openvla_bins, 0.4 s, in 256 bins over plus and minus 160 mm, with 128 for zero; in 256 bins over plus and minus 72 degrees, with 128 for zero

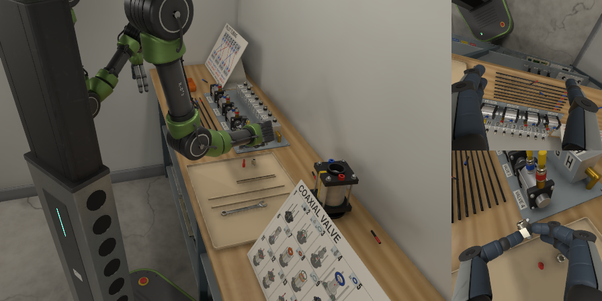R 57 -31 1567, -2 17 98, 100 6 1, 18, tips 0 -13 129, 12 15 131, -12 29 140. L -365 -286 1599, 0 83 55, -44 -50 75, 126, tips 0 75 145, 12 -74 147, -12 -74 147. Base. Camera 1780, 1 -83 -55

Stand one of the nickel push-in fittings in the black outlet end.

160 112 107 150 146 137 6 128 128 128 128 128 128 128 128 128 128 128 128 128 128 128 255 128 128 128 128 128 128 128 128 128 128 128 128
